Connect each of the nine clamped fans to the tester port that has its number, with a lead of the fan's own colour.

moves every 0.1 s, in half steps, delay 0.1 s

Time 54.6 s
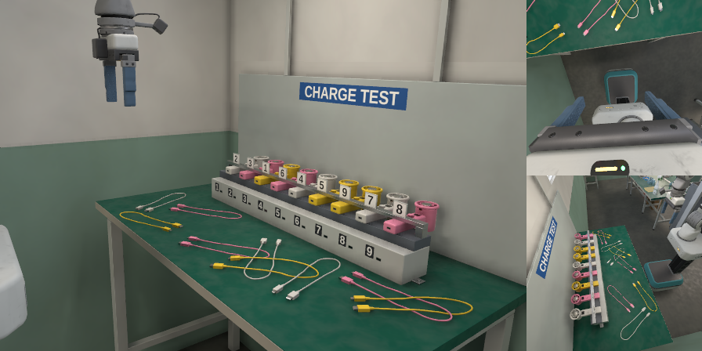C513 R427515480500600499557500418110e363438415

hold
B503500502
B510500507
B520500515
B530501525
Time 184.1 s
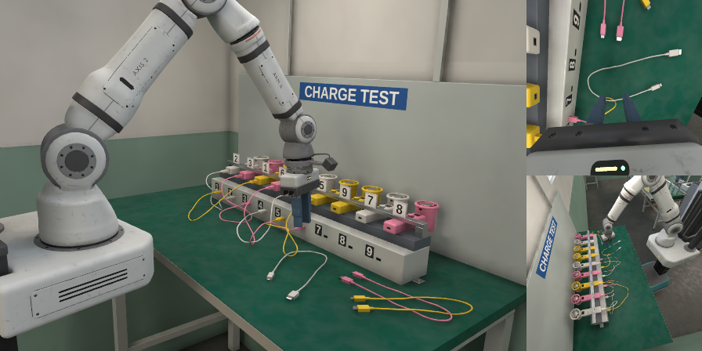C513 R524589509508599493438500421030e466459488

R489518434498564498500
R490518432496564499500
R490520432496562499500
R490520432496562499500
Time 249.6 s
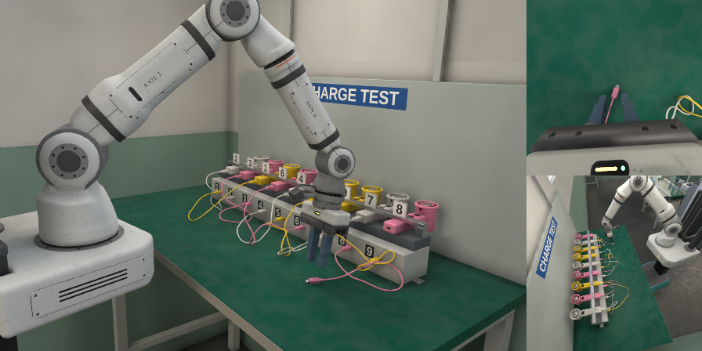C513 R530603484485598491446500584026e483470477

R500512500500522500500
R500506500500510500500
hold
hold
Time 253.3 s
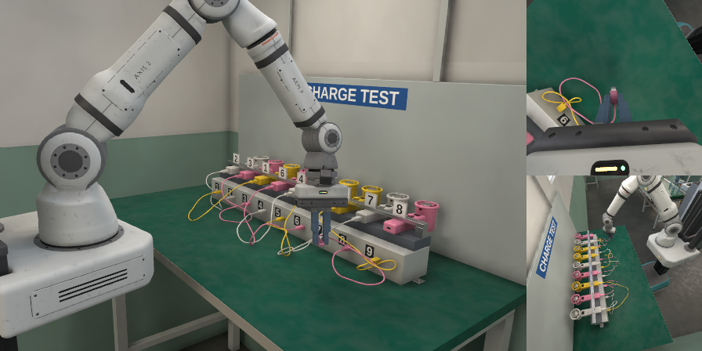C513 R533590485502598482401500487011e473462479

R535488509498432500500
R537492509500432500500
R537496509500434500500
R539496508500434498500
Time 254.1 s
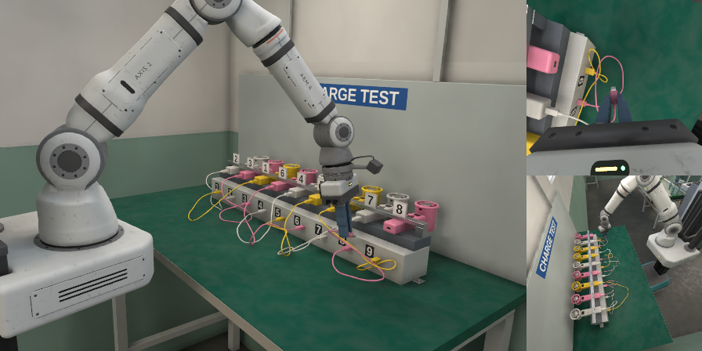C513 R547587489516598491450500413011e475463477

R537498509498432500500
R537498507500434500500
R537496507500434498500
R537496509500432498500
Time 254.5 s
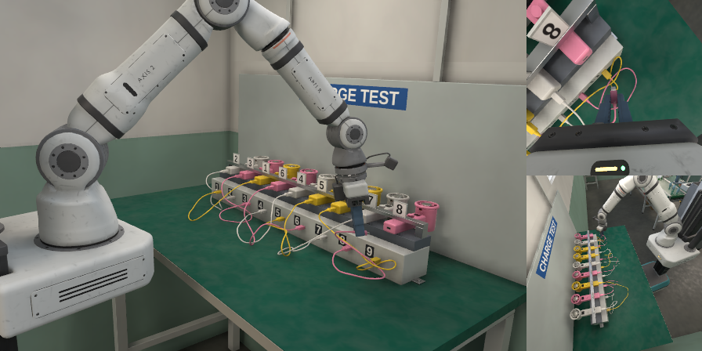C513 R556586491519598500502500400011e478466476

R539496512500434498500
R537500511500442500500
R532502515500452500500
R526502516500466498500
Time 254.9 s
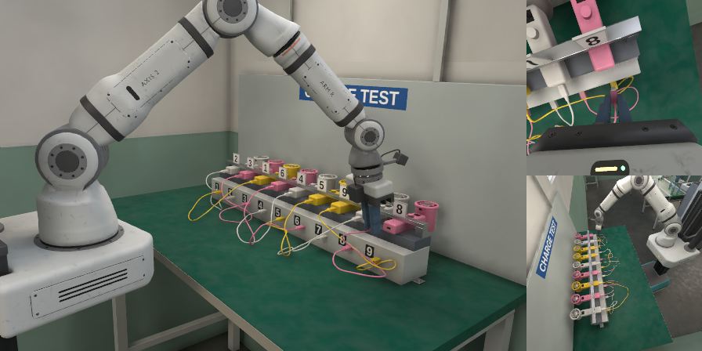C513 R564586493517598509546500411011e483470474

R518502515500480498500
R511502508500490500500
hold
hold
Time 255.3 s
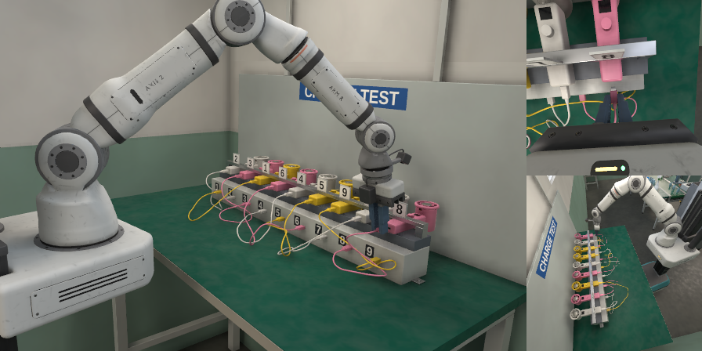C513 R568587496516598512560500420011e486473475

R498498500
hold
hold
hold
R504500503500500498500
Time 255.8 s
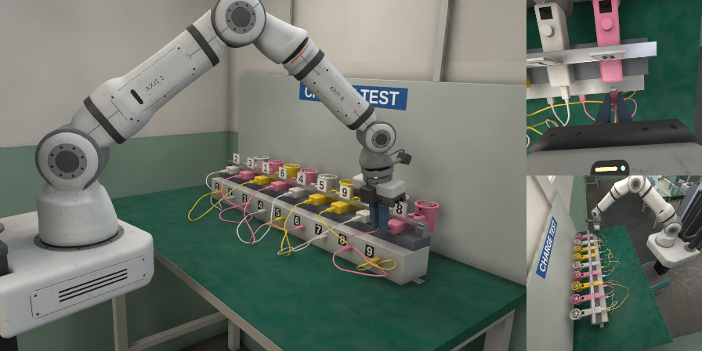C513 R568587496515598512561500421011e486473475

R505500505501500496500
R507500507501500496500
R507498507
R509498507
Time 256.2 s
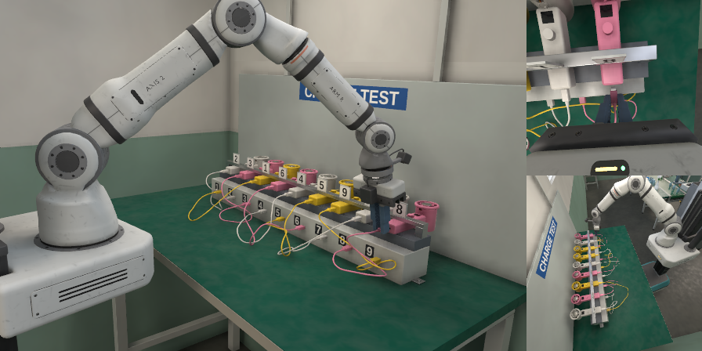C513 R569587497517598512561499421011e486473475

R509500507502500498500
R513500510
R518500513503500496500
R524500518503500494500
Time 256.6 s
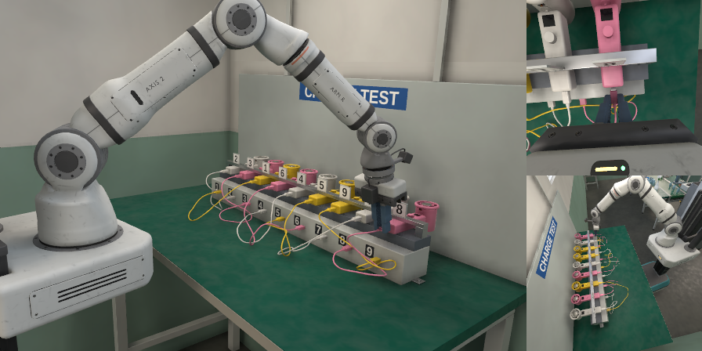C513 R570587497516598513561500421011e487474476

R527500520
R527500522
hold
hold
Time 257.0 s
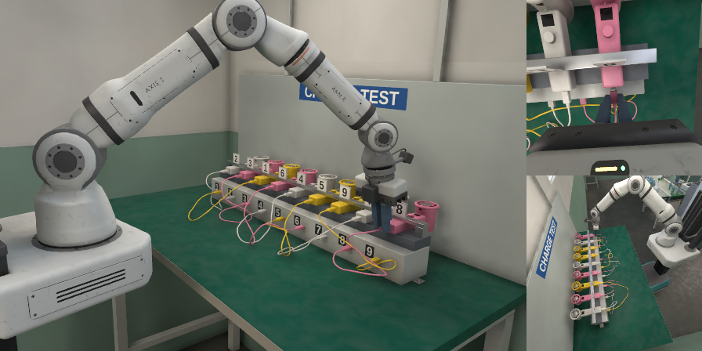C513 R570587497516598512561500421011e487475476

R516502512
R505502505503500494500
R498500498
R493500495500500500500
R491500493
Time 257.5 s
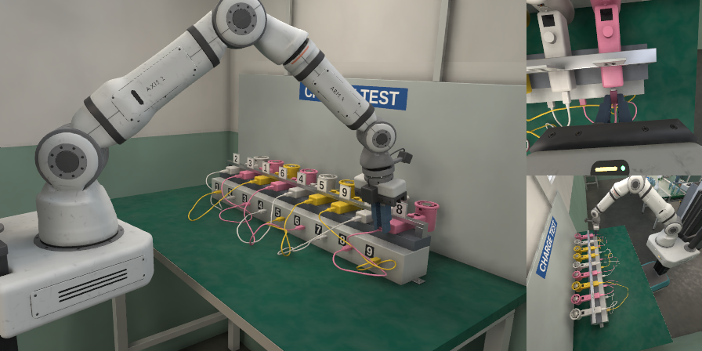C513 R570587497518598513561499421011e486474476

hold
hold
hold
hold
R502502502502500498500
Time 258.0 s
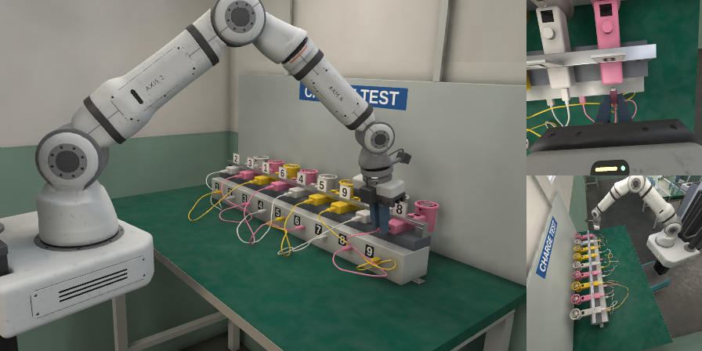C513 R569587497517598512561500421011e486473475

R504504503
R506504503502500498500
R509500505
R509500507
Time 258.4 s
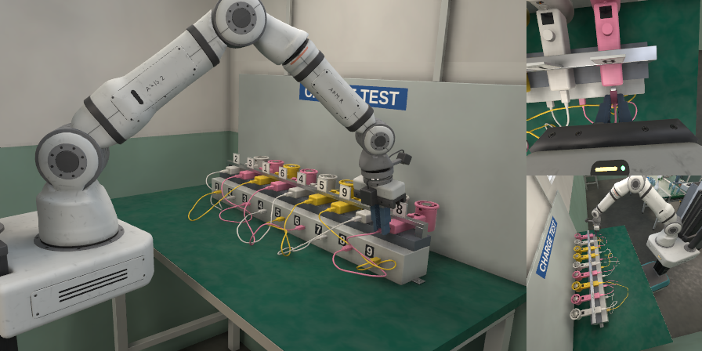C513 R569587497518597514561500421011e486474475

R509500507500500498500
R513500510
R518500515503500496500
R522500517503500494500
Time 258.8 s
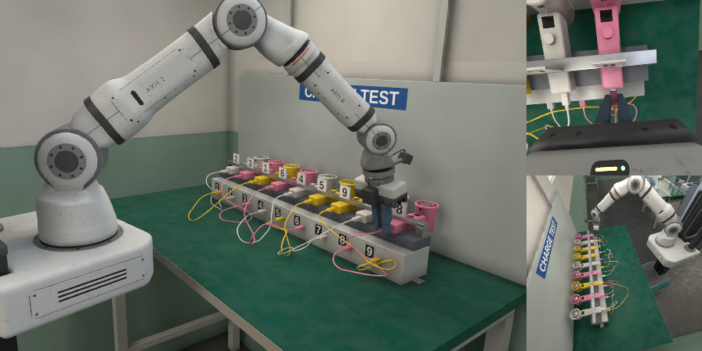C513 R571587498518597514561500421011e487475476

R522500517
R520500515
hold
hold
R515500510
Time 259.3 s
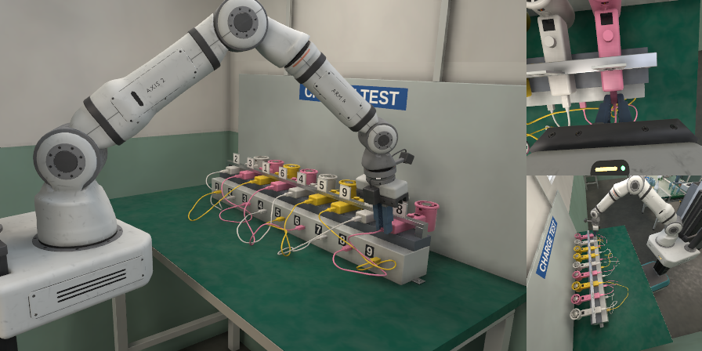C513 R571587498518598513561500421011e488476476

R509500507503500496500
R504500503
R502500500500500498500
hold
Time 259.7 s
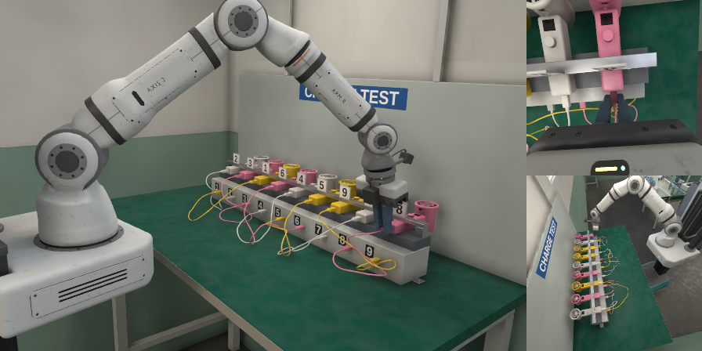C513 R571587498518597514561500421011e487475476

hold
R502500500500500500515
hold
hold
R500500500
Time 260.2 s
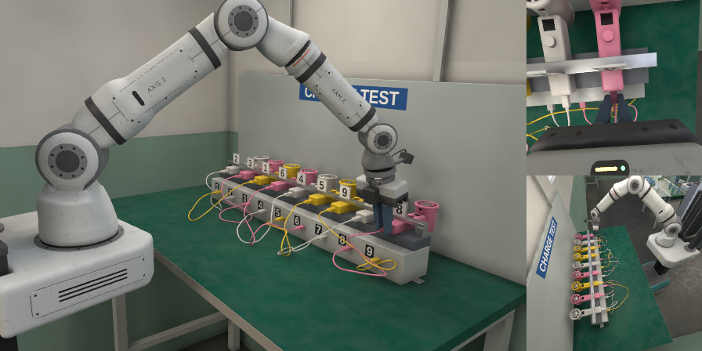C513 R571587498518597513561500421013e487475476

hold
hold
R500498500
R498486498
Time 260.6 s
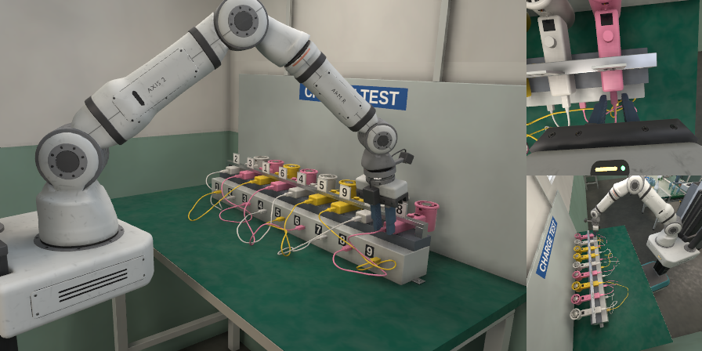C513 R571587498518597513561499421026e487475476

R493470495500500500534
R477452491
R462442486500500502500
R436446481497500504500
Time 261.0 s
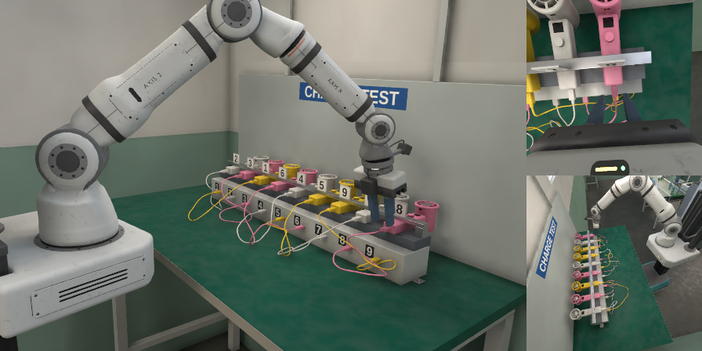C513 R568580497518597513561499421036e484471475

R416456478495500505500
R404460476495500507500
R402460476495500507500
R402462476495500507500
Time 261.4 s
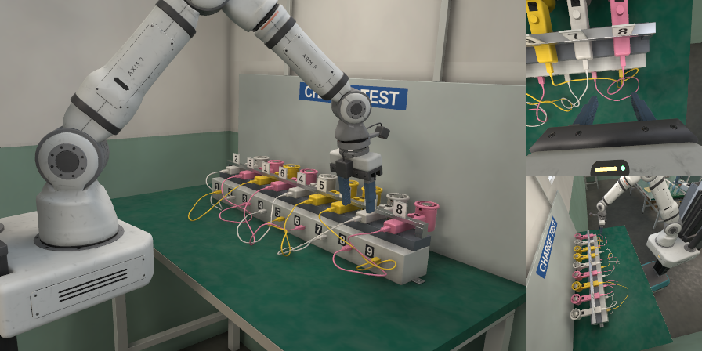C513 R554572493515598511561499421060e471459472

R402462476495500507500
R402462476497498508500
R404464476497500508500
R414468478495500507500
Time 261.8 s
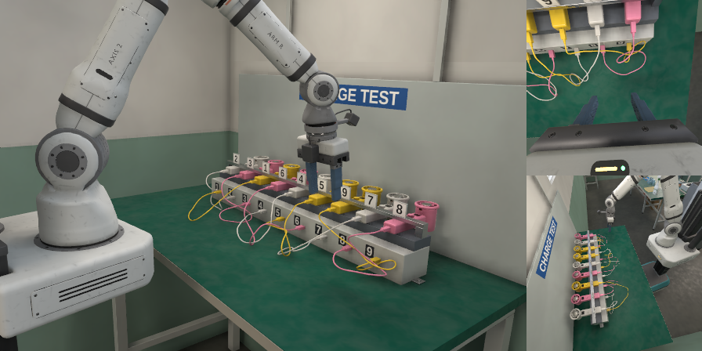C513 R531563488511599508561500421060e455448469

R428472482
R449480487497500504500
R465486491
R484494496499500504500
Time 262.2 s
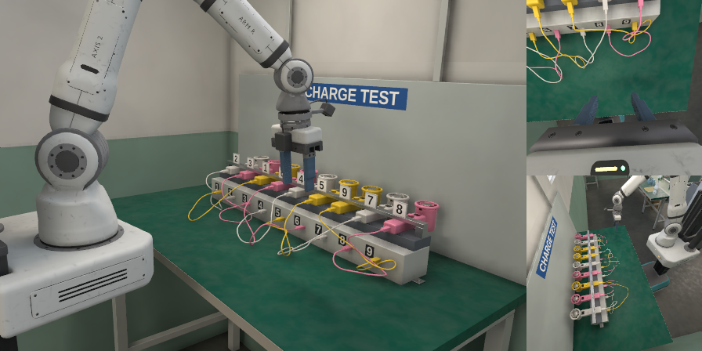C513 R517558484508600506561500421060e441442466

hold
hold
R500500500
hold
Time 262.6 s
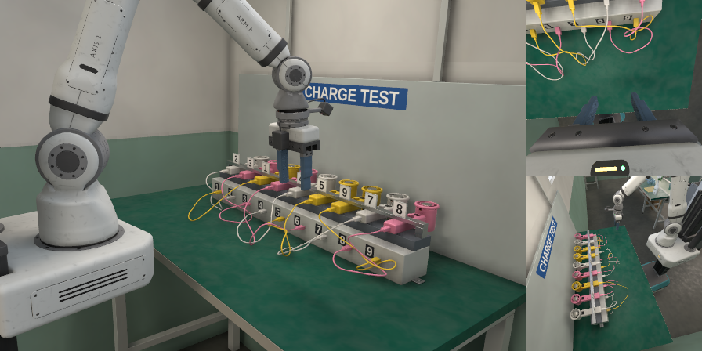C513 R516557484506600506561501421060e440442466

hold
hold
hold
hold
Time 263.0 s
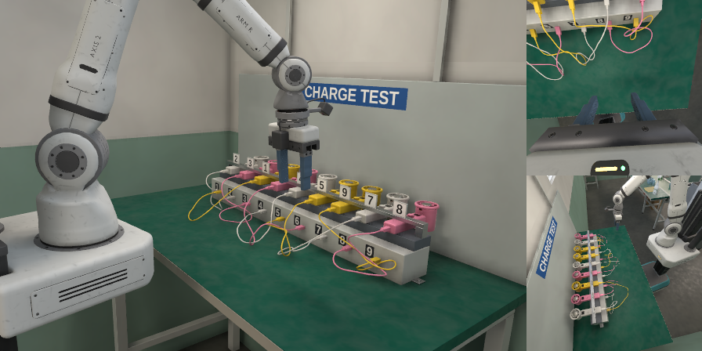C513 R516557484506600506561501421060e440442466

hold
hold
hold
hold
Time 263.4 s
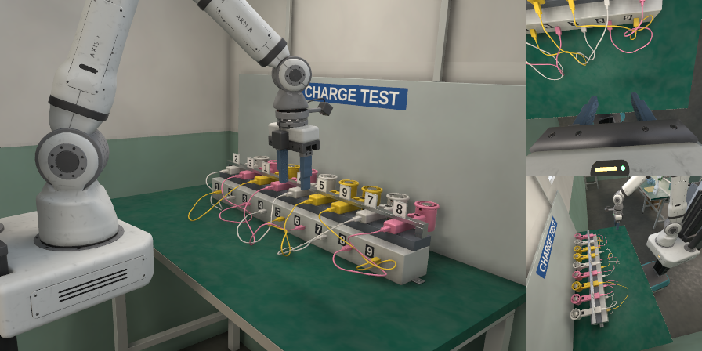C513 R516557484506600506561501421060e440442466

done
